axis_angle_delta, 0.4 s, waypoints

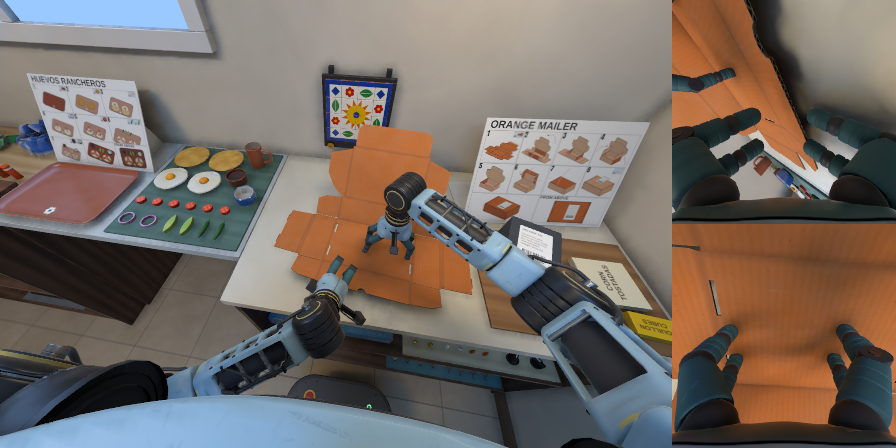R 496 -86 15, 1 -1 -100, 5 100 -1, 102, tips 19 -56 131, 19 62 131, -19 59 131, -19 -57 132. L 377 54 28, 73 0 -69, -60 47 -64, 40, tips 19 28 112, 19 -28 113, -19 -29 113, -19 28 112. Base. Head 8 52. Camera 120 12 579, 61 8 -79, 14 -99 0

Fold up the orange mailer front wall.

right position: -0.2 -0.3 -1.5; rotation: -0.56 0.41 0.72 2.1; gripper: 10.0; thumb: 0.0 -0.1 0.0; index: 0.0 -0.3 0.1; middle: 0.0 -0.2 0.1; ring: 0.0 0.1 0.0
left position: 1.2 1.5 -0.4; rotation: 0.11 0.13 0.98 39.7; gripper: 4.0; thumb: 0.0 0.0 0.0; index: 0.0 0.0 0.0; middle: 0.0 0.0 0.0; ring: 0.0 -0.1 0.0
head: -0.2 0.0
